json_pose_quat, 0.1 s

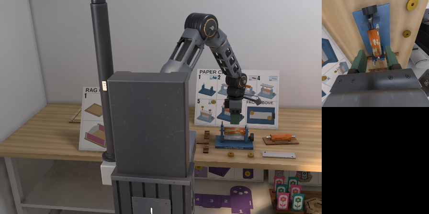R 383 -259 128, 0 0 -100, -100 -2 0, 48. Base. Camera -1130 -235 799, 91 19 -37, 19 -98 -4
{"arm": {"position": [0.383, -0.259, 0.128], "rotation": [0.001, -0.715, 0.699, 0.000], "gripper": 0.048}, "base": [0.000, 0.000, 0.000]}

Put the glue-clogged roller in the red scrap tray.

{"arm": {"position": [0.383, -0.259, 0.111], "rotation": [0.001, -0.715, 0.699, 0.001]}}
